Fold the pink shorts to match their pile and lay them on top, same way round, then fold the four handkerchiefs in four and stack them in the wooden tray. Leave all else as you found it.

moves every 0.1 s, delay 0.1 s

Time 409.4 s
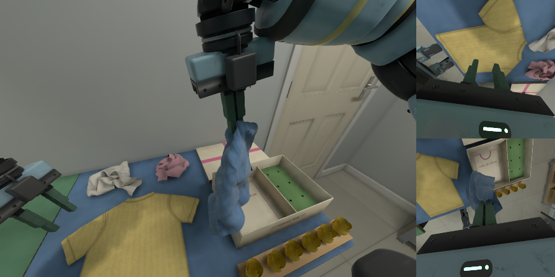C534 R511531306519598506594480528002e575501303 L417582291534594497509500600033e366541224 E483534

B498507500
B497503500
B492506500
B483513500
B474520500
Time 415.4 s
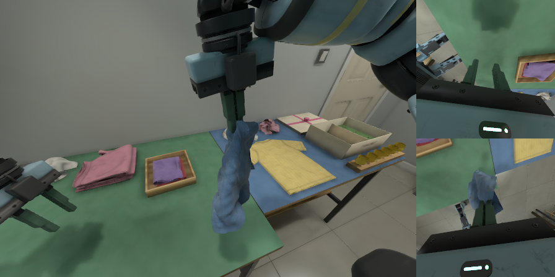C534 R510531306519598506594480528002e576501303 L417582290534594497509500600033e366541224 E483534

B500530499
B500528500
B500526500
B500525500
B500523500
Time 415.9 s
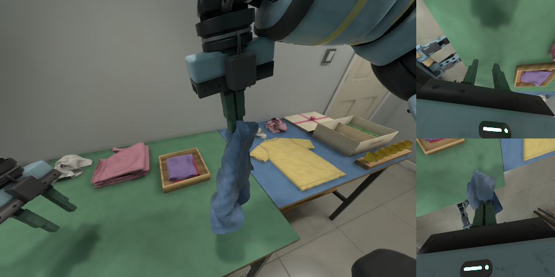C534 R510531306519598506594480528002e575501303 L417582290534594497509500600033e366541224 E483534

B500521500
B500519500
B500518500
B500516500
B500513500
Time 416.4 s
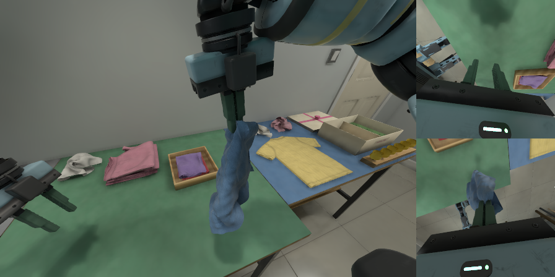C534 R510531306519598506594480528002e575501302 L417582290534594497509500600033e365541223 E483534

B500511500
B500510500
B500508500
B500505500
B500503500
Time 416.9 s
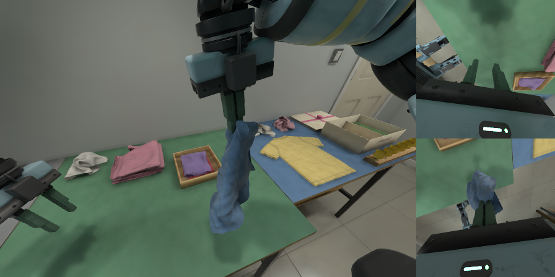C534 R510531306519598506594480528002e575501302 L417582290534594497509500600033e365541223 E483534

hold
B502504500
B504510500
B507516500
B510522500
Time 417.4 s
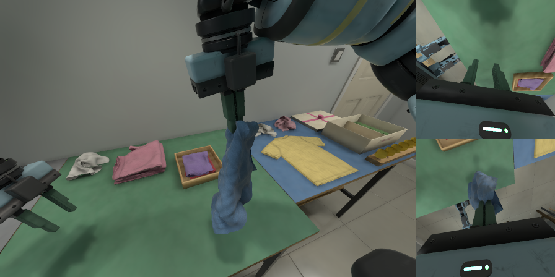C534 R510531306519598506594481529002e574501302 L417581290534594497509500600033e365541223 E483534

B512527500
B513531500
B514533500
B515535500
B515535500
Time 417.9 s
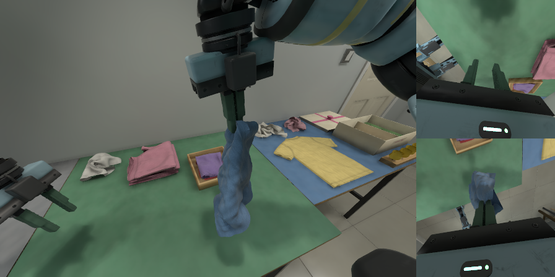C534 R510531306519598506594480528002e576501302 L417582290534594497509500600033e366541223 E483534

B515533500
B514531500
B512528501
B510523501
B508517500
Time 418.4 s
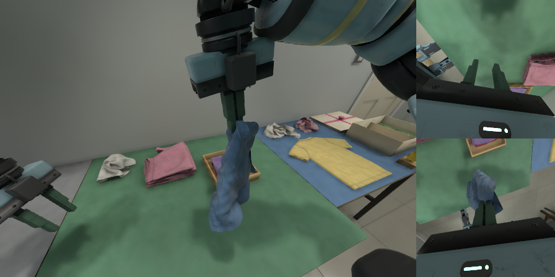C534 R510531306519598506594480528002e576501302 L417582290534594497509500600033e366541223 E483534

B505511500
B502505500
hold
hold
hold
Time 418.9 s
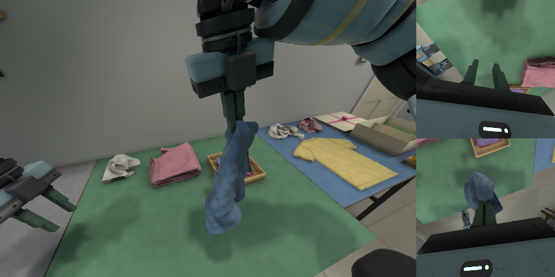C534 R510531306519598506594480528002e574501302 L417582290534594497509500600033e364541223 E483534

hold
hold
hold
hold
hold
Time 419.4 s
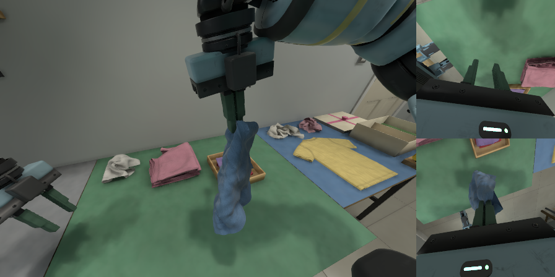C534 R510531306519598506594480528002e574501302 L417582290534594497509500600033e364541223 E483534

hold
hold
E504500
E520500
E539500
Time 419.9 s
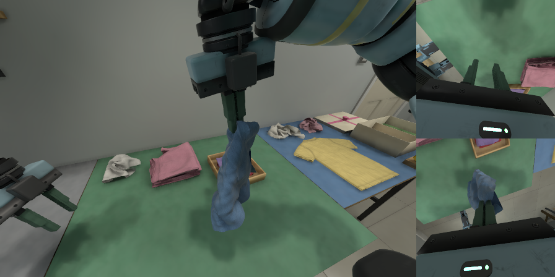C534 R511531305519598505594480528002e575501301 L418582291534594496510500600033e364541224 E483534

E549500
E539500
hold
hold
hold
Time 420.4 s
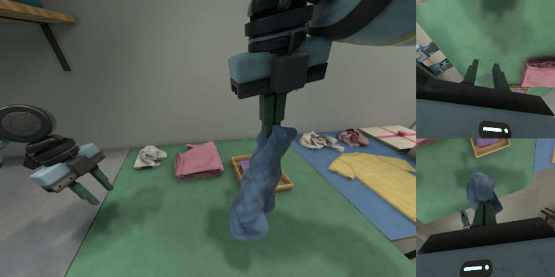C534 R525531302520598502598480509002e587501286 L431582305533594490528500596033e366541250 E494534

hold
hold
hold
hold
hold
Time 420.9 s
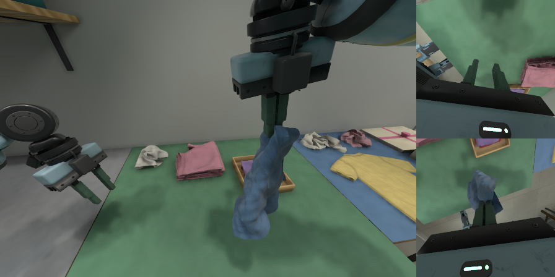C534 R526531302520598502598480509002e587501285 L431582306533594490529500596033e366541250 E494534

hold
hold
hold
hold
hold
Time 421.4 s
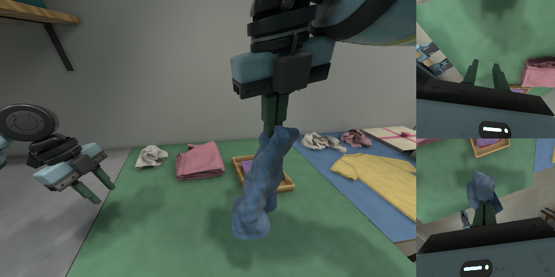C534 R526531302520598502598480509002e587501285 L431582306533594490529500596033e366541250 E494534

hold
hold
hold
hold
hold
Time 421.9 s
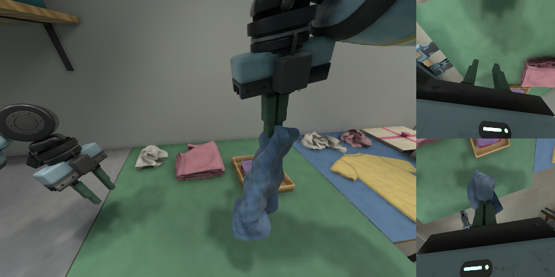C534 R526531302520598502598480509002e587501285 L431582306533594490529500596033e366541250 E494534

hold
hold
hold
hold
hold
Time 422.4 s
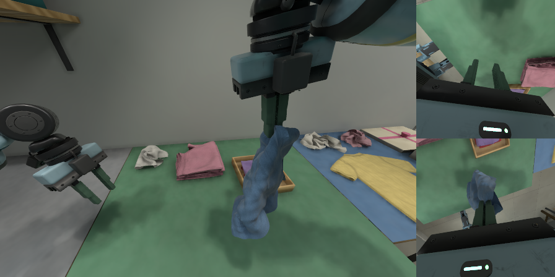C534 R526531302520598502598480509002e587501285 L431582306533594490529500596033e366541250 E494534

hold
R500500500500499500500
R499500501500496500500 L501499500500499499500
R498500501500492500500 L501499500499499497500
R496499501500488500500 L502499500499498496500
R495499502499485501500e498499500 L502498500499497495500
R495500502499483501500 L503497500499497494500
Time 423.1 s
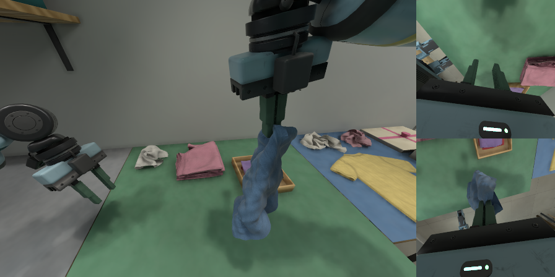C534 R525531302519598504596480520002e587501286 L432581306536593490527500596033e366542250 E494534

R495499503500482501500 L503497500499497494500
R495499503500482501500 L504497501499497494500
R495500502499482500500e499497498 L504497501499497494500
R495500502499481500500e500492495 L504497500499497494500
R494499502500481501500e500495497 L503497500499497494500
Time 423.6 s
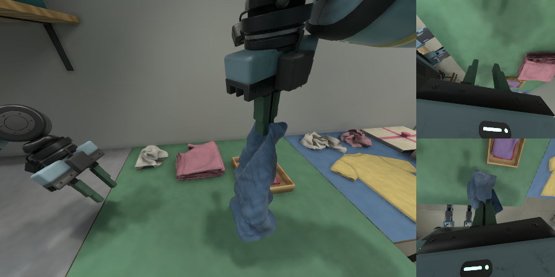C534 R522531303516598509584482551002e586501286 L434579306547588490522500598033e364543248 E494534

R494499503500481501500 L504497500499497494500
R495500503500481501500 L504497501499497494500
R495499502500482501500 L505497501499497494500
R495499502499482501500 L505497500499497494500
R494500502499481500500 L504497500499497494500
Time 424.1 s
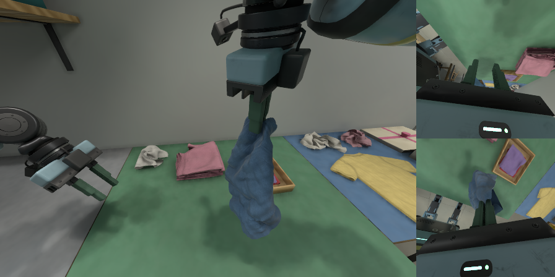C534 R519530305511598514561482577002e586502286 L436578306557582491516499599033e363545246 E494534

R494500502500481500500 L504497500498497494500
R494500502500481501500 L504497501499497494500
R495500502499482501500 L505496500500498494500
R496499502500482500500e502496497 L506496500500498494500
R495499502500481500500e503493495 L506496500499497494500
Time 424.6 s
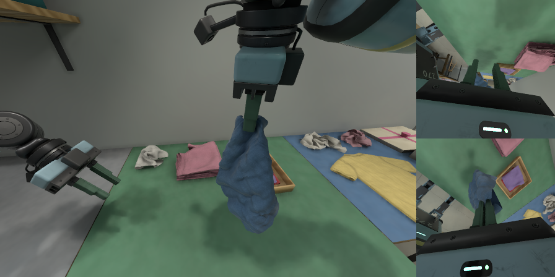C534 R516530306504599516531483594002e585505289 L438576306566575493510500599033e362546244 E494534

R495499502500481500500e501498498 L505497500500497494500
R495500502500482500500 L505497500500497493500
R495500502500482500500 L506496500500498493500
R495500502500481500500 L507495500500498494500
R495500502500481501500 L507497499500497494500
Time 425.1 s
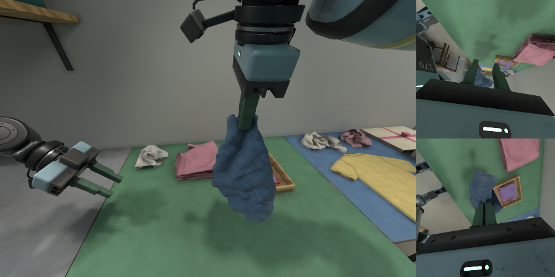C534 R513530307499598517497483598002e586504288 L442574306575566496505499600033e361548241 E494534

R495500502500481501500 L507497499499497494500
R496499502500481500500 L506496500499497494500
R496499502500482500500 L506496500500498494500
R495500502500482500500 L507496500500498494500
R495500501500481500500e500498499 L507496500500497493500
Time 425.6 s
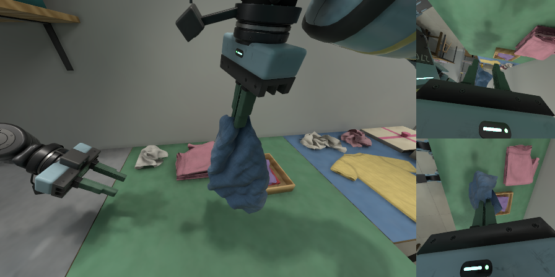C534 R511529308492598516462482591002e585508290 L445572306582557500500500600033e360549240 E494534

R495500501500481500500e502493496 L507496500500497494500
R496499501500482500500e501498499 L507496499500498495500
R496499501500481500500e499503502 L507496500500499495500
R496500502500481500500 L506497501500499495500
R495500502500481501500 L507496500501499495500
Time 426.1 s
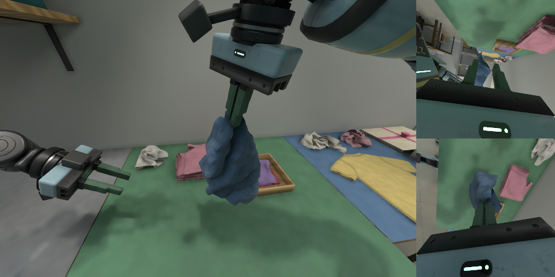C534 R508529308487598513433482572002e585508290 L449570306588548503496500600033e360551238 E494534

R495500501500482500500 L507496500501498496500
R496500501500482500500 L507496500500498496500
R496499501500481500500e499499500 L507497500500499495500
R496500501500481500500e501495497 L508497500500499495500
R496500501500481501500e499498499 L508496500501499496500
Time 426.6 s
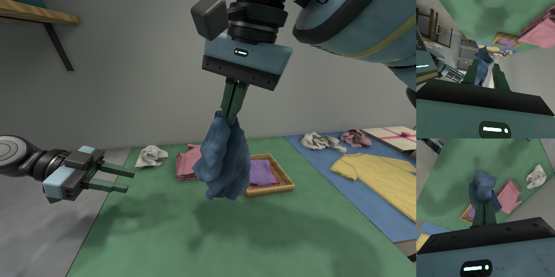C534 R506529309483598508412481544002e584510292 L453568306591540506494500600033e360553238 E494534

R497500501500482501500 L508496501501498496500e500500500
R496499501500482500500 L508496501500498496500e500499500
R496500501501481500500 L507496501500499496500e501500502
R496500501500481500500e495502502 L507497500500499495500
R497500501500483500500e498495498 L508497500501499496500
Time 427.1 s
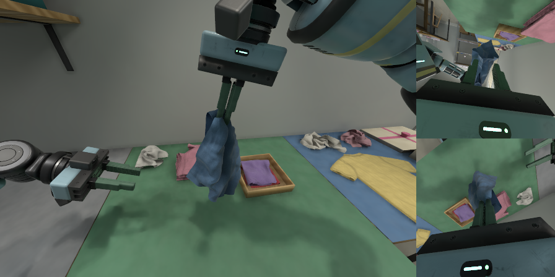C534 R504529310480598503403480510002e582511293 L457566306594533509491500600033e360553238 E494534

R498499500500485500500 L507497500501499497500
R499500500500488500500 L505497500500499497500
R498500501500491500500 L504498501
R499500501500495500500 L502499501500500499500
hold
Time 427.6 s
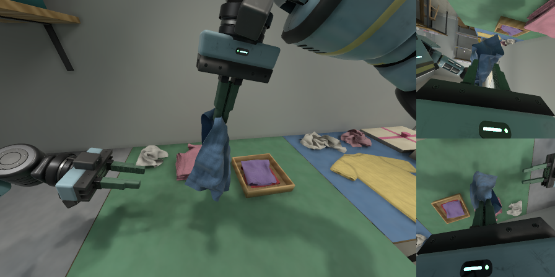C534 R503529310480598498403480485002e580510293 L460564307596528510489500599033e361554239 E494534

hold
hold
hold
hold
hold
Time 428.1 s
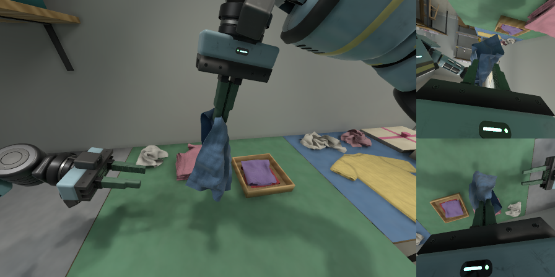C534 R503529310480598498403480484002e580511293 L460564307596527510489500599033e361554239 E494534

hold
hold
hold
hold
hold
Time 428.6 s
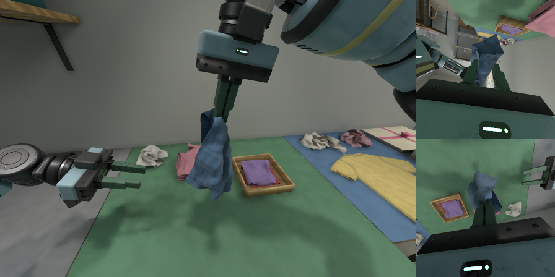C534 R503529310480598498403480484002e580511293 L460564307596527510489500599033e361554239 E494534

hold
hold
hold
hold
hold
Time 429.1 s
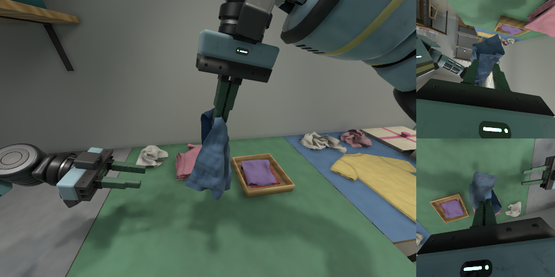C534 R503529310480598498403480484002e580511293 L460564307596527510489500599033e361554239 E494534

hold
hold
hold
hold
hold
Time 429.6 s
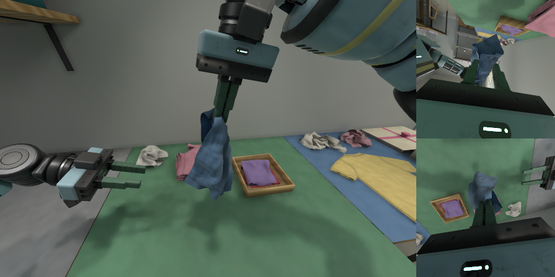C534 R503529310480598498403480484002e580511293 L460564307596527510489500599033e361554239 E494534

L505500499500500498500
L511500497500501497500
L518500496500503496500
L522500496501503494500e508515512
L524500497501503493500e510521513
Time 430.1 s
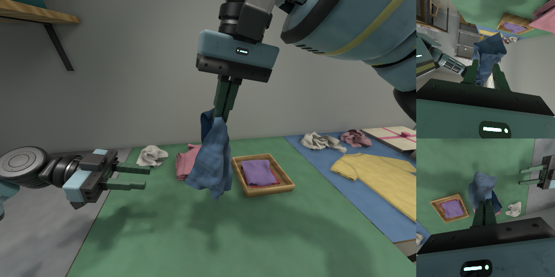C534 R503529310480598498403480484002e580511293 L465564306597523508491500600033e362556241 E494534

L524500497500503494500e512524513
L524500498500503494500e514524514
L524501498501503494500e514523513
L523502499501502496500
L523501500500501498500
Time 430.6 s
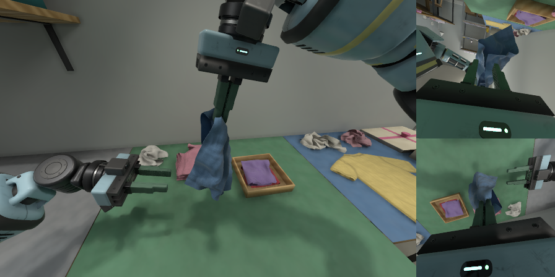C534 R503529310480598498403480484002e580511293 L478564304599512503497500600033e368568248 E494534

L524502501
L523502501500500500497
L518502501
L512502500
hold
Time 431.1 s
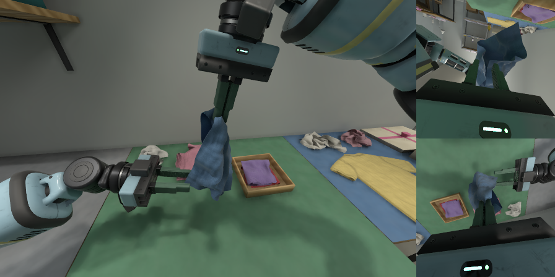C534 R503529310480598498403480484002e580510293 L490565304599510502498500600030e374571256 E494534

L501500500
hold
hold
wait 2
L500500500500500500470
hold
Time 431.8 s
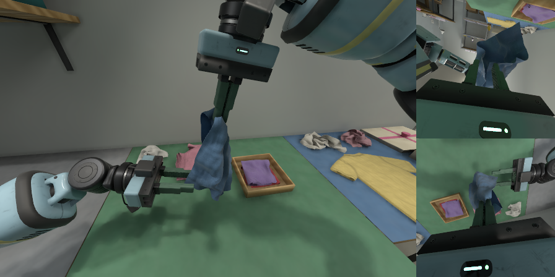C534 R503529310480598498403480484002e580510293 L491565304599510502498500600029e375572256 E494534

hold
hold
hold
hold
hold
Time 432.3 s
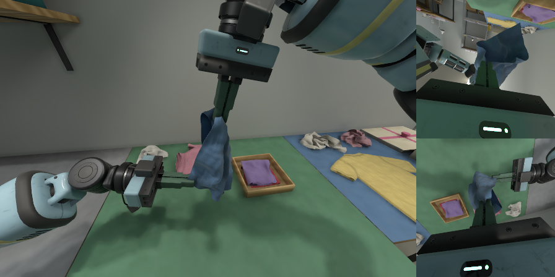C534 R503529310480598498403480484002e580510293 L491565304599510502498500600002e375572257 E494534

hold
hold
R502501500500502501500 L497497500500500503500
R506503501499505502500 L493493500500499506500
R509504501498507503500 L491489499499499509500e491471501
R510505501497509504500 L490488499499499511500e491466501
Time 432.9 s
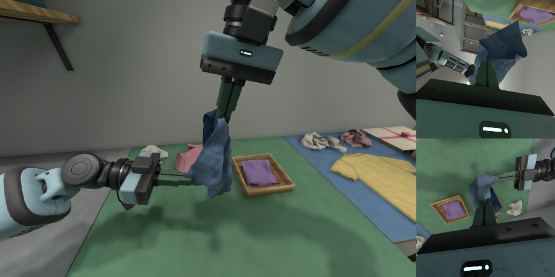C534 R504530310478598498403478489002e582511293 L489564304599516503497500600002e374568257 E494534

R510506502496510504500 L488486500499499513500
R510507502496511504500 L487485500500499514500
R508508502497511505500 L488484500500499514500
R506508501497511505500 L489484499499499513500
R504508501496511505500 L490484500499499513500
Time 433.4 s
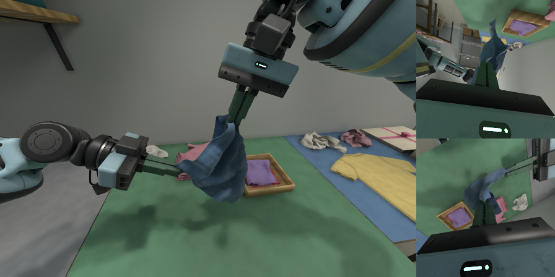C534 R509533311469595496405470509002e591516292 L483555304592539504495500600002e371550257 E494534

R501508501495511505500 L491484501499499514500
R499509501495511505500 L493483500499499514500
R498510501494511506500e511506497 L493483500499499513500e506471506
R498511501494510507500e512508497 L493482501499499513500
R497510500494510507500 L494482501499500513500
